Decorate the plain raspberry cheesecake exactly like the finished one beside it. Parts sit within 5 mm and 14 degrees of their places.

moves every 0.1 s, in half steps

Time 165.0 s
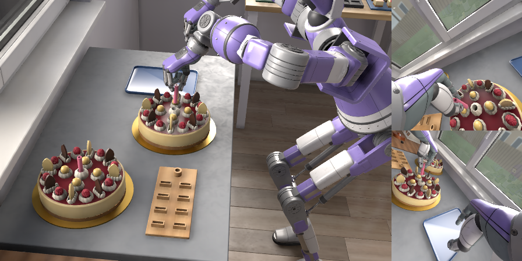C536 R506698650500600500410500456025t515519625i515575626m506543574r490540566e557664729 L491702575501600500596500528002t515468624i516445625m506456569r490459561e558649520

L499528520
L500510506
hold
hold
Lt501495499m500500499r500500499
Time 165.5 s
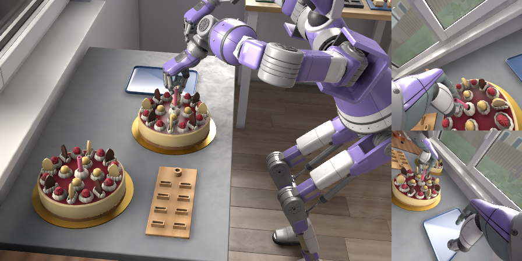C536 R506698649500600500410500456025t515519625i515575626m506543574r490540566e557664729 L491705578500600500596500528002t515468624i516445625m506456569r490459561e556650522

hold
L499500498
hold
hold
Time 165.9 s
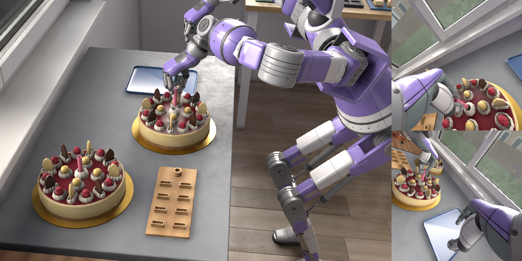C536 R506698649500600500410500456025t515519625i515575626m506543574r490540566e557664729 L491705578501600500596500528002t515467625i516444626m506456568r490459560e556650522

hold
L499502498
L499506496
L499510498
L500512500
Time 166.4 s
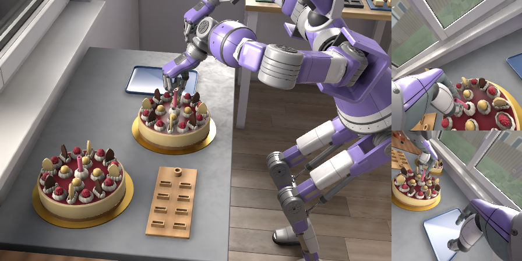C536 R506698649500600500410500456025t515519625i515575626m506543574r490540566e557664729 L490707577501600500596499528002t515467625i516444626m506456568r490459560e556651521

L498512501
L500510500
L500510500
L499512498
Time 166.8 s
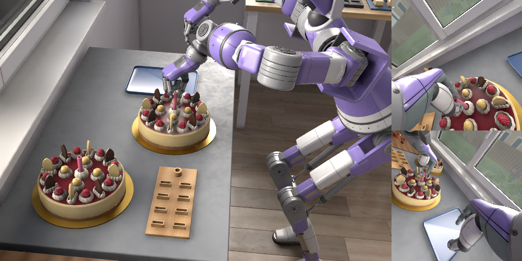C536 R506698649500600500410500456025t515519625i515575626m506543574r490540566e557664729 L490709577501600500596500528002t515467625i516444626m506456568r490459560e556652521

L500512500
L500510500
L500510500
L500510500
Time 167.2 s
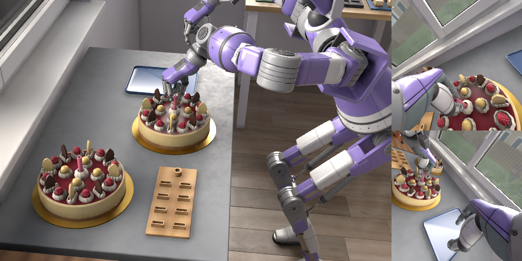C536 R506698649500600500410500456025t515519625i515575626m506543574r490540566e557664729 L490712577500600500596500528002t515467625i516444626m506456568r490459560e555653521

L500508500
hold
hold
hold
L500502500t501498499i500502499
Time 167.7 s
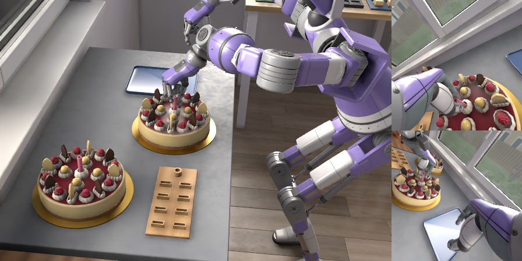C536 R506698649500600500410500456025t515519625i515575626m506543574r490540566e557664729 L490713577500600500596500528002t515467625i516444626m506456568r490459560e555654521

Lt500499500i500501500
Lt500501500i500499500
Lt500502500i500498500
Lt500502500i500498500
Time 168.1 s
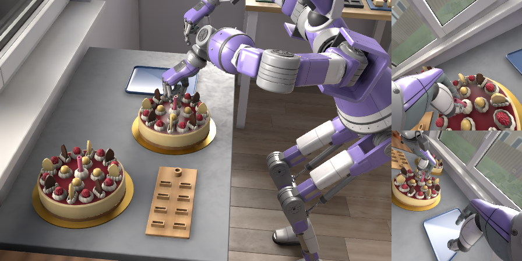C536 R506698649500600500410500456025t515519625i515575626m506543574r490540566e557664729 L490713577501600500596499528005t515469625i516443626m506456568r490459560e555654521

L500496500t500503500i500497500
L500476500t500507500i499490500m500500502r500501502
L500452496t500512500i499485500r500501504e512474498
L503436475t500515500i499482500m500499503r500501504e525470486
